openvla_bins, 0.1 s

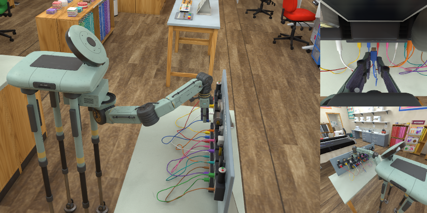R 255 68 1928, 8 86 50, -13 50 -85, 16. Base. Camera 1259, 3 -86 -52

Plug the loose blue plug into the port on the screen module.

129 128 128 128 128 128 0 128 128 128
